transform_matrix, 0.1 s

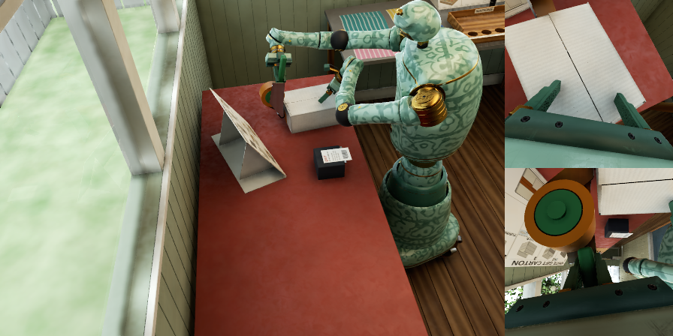R 631 -134 244, -15 84 -52, -93 -30 -22, 22. L 435 -200 120, 55 -20 -81, -34 -94 0, 100. Base. Camera 398 1533 1353, 18 -70 -70, -98 -14 -11
right matrix: 0.346 -0.926 -0.151 0.631 -0.450 -0.305 0.839 -0.134 -0.824 -0.222 -0.522 0.244; gripper: 0.022
left matrix: 0.761 -0.341 0.552 0.435 -0.277 -0.940 -0.200 -0.200 0.587 -0.001 -0.809 0.120; gripper: 0.100
base: 0.000 0.000 0.000

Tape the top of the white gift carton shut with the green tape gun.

right matrix: 0.349 -0.925 -0.149 0.629 -0.447 -0.304 0.841 -0.133 -0.824 -0.226 -0.520 0.244; gripper: 0.012
left matrix: 0.763 -0.342 0.548 0.436 -0.278 -0.940 -0.199 -0.200 0.583 -0.001 -0.812 0.115
